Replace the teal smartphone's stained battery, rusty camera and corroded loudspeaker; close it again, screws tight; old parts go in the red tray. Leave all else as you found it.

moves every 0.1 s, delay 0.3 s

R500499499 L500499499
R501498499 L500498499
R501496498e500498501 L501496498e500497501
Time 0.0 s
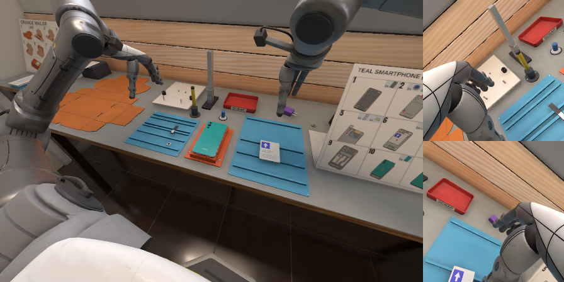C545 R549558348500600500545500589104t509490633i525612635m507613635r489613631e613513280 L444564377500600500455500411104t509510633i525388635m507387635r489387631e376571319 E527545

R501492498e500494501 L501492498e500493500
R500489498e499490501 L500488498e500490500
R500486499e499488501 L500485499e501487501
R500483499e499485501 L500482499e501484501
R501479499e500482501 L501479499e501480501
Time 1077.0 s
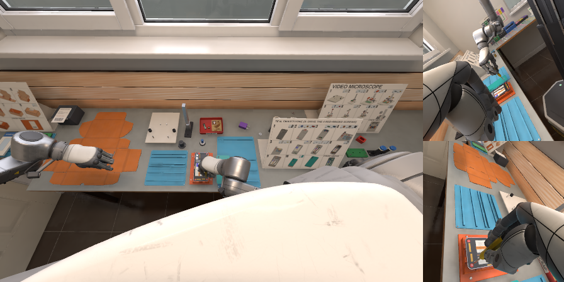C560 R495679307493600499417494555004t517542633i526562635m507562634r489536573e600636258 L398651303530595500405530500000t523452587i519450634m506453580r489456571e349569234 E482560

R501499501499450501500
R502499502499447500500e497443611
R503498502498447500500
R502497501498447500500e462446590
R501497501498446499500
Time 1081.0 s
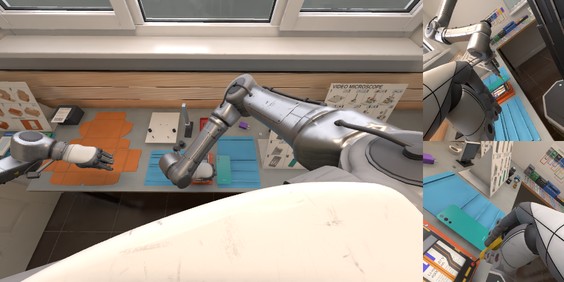C560 R495683307506600502599494509004t517542633i526562635m507562634r489536573e528590340 L399651303530595500405530500000t523452587i519450634m506453580r489456571e350568233 E482560

hold
hold
R502500499
hold
hold
hold
R501501499
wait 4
R502501499
hold
hold
R501501499500506500500
R501501499500516500500
R502501500500529500500
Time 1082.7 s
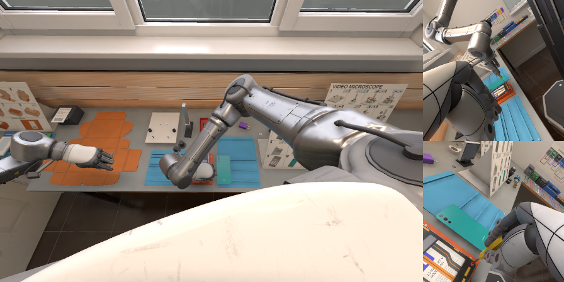C560 R495683307506600502599494509004t517542633i526562635m507562634r489536573e528590340 L399651303530595500405530500000t523452587i519450634m506453580r489456571e350568233 E482560

R502502500500542501500
R502502500499551501500
R502501500499554501500
R502501501499554500500
R502501500500553500500
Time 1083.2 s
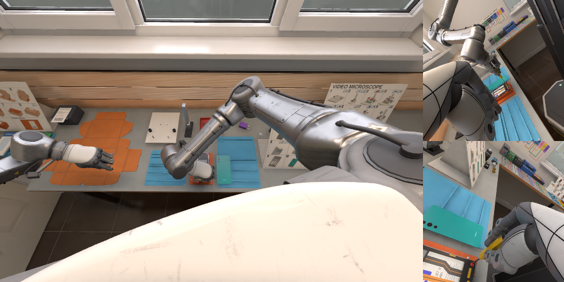C560 R495683307506600500592494462004t517543633i526562635m507562634r489536573e539594341 L399651303530595500405530500000t523452587i519450634m506453580r489456571e350568233 E482560

R502501500500553500500
R502502500500554501500
R502502500500554501500
R503502500501554501500
R503502500501554501500
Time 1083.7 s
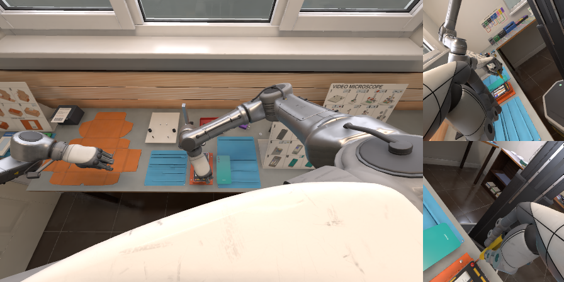C560 R495683307504600495522495403004t517543633i526562635m507562634r489536573e565599339 L399651303530595500405530500000t523452587i519450634m506453580r489456571e350568233 E482560

R503502499501553501500
R502502499501552501500
R502502499501551501500
R502501498501551500500
R502502498501552500500
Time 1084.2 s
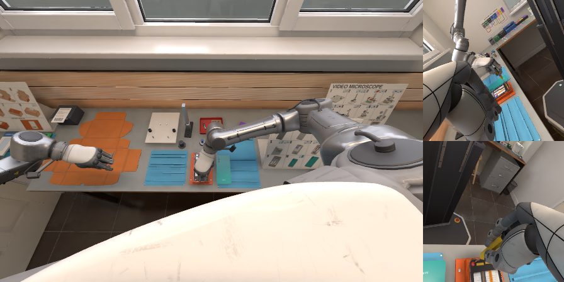C560 R494683307500600496440496420004t517542633i526562635m507562634r489536573e589604329 L398651303530595500405530500000t523452587i519450634m506453580r489456571e349569233 E482560

R501502498501553500500
R502502498502553499500
R502503499502554499500
R502503499501554499500
R503502499501549498500
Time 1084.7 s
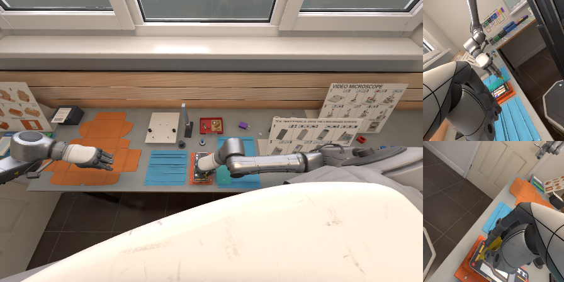C560 R494683307497600497400497509004t517542633i526562635m507562634r489536573e604629282 L398651303530595500405530500000t523452587i519450634m506453580r489456571e349569233 E482560

R503503498501539498500
R502503498501525498500
R502503499501511499500
hold
hold
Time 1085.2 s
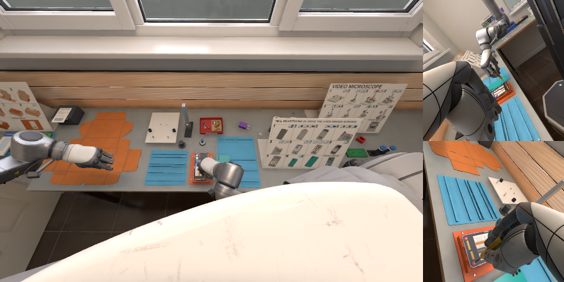C560 R494683308497600499438499579004t517542633i526562635m507563634r489536573e584641240 L398651303530595500405530500000t523452587i519450634m506453580r489456571e350569234 E482560

hold
R501498499
R501496499
R501494499
R501493499
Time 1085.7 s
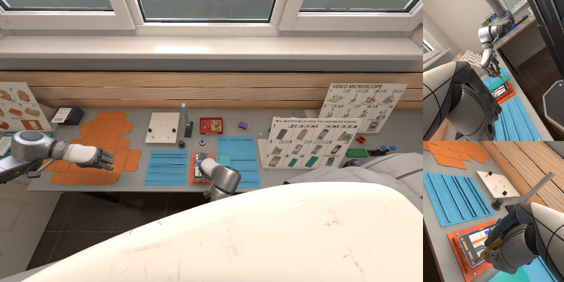C560 R494683307497600501442498582004t517542633i526562635m507563634r489536573e583641238 L398651303530595500405530500000t523452587i519450634m506453580r489456571e349569234 E482560

R502495499
hold
R501499500
hold
hold
